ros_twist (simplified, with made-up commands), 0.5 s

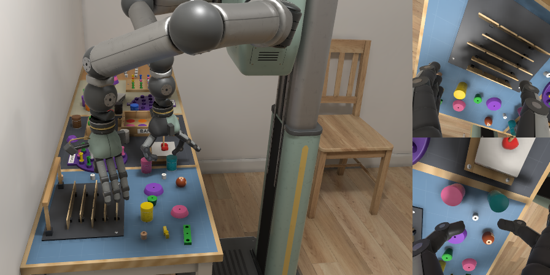R 334 124 62, -5 -2 -100, -93 -37 5, 49, tips 0 -34 129, 23 102 129, 0 32 131, -23 103 129. L 496 326 110, -1 0 -100, 37 -93 0, 126, tips 0 76 145, 23 -74 147, 0 -74 147, -23 -74 147. Base. Camera 421 1310 723, -16 -88 -44, -99 15 5

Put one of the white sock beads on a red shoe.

right_twist: {linear: {x: 0.003, y: 0.040, z: -0.020}, angular: {x: -0.01, y: 0.02, z: -0.36}}
right_gripper: {position: 0.048}
right_thumb: {thumb_x: 0.000, thumb_y: 0.000, thumb_z: 0.000}
right_index: {index_x: 0.000, index_y: 0.000, index_z: 0.000}
right_middle: {middle_x: 0.000, middle_y: 0.000, middle_z: 0.000}
right_ring: {ring_x: 0.000, ring_y: 0.000, ring_z: 0.000}
left_twist: {linear: {x: 0.000, y: -0.001, z: -0.001}, angular: {x: 0.00, y: 0.00, z: 0.00}}
left_gripper: {position: 0.126}
left_thumb: {thumb_x: 0.000, thumb_y: 0.000, thumb_z: 0.000}
left_index: {index_x: 0.000, index_y: 0.000, index_z: 0.000}
left_middle: {middle_x: 0.000, middle_y: 0.000, middle_z: 0.000}
left_ring: {ring_x: 0.000, ring_y: 0.000, ring_z: 0.000}
cmd_vel: {linear: {x: 0.000, y: 0.000}, angular: {z: 0.000}}
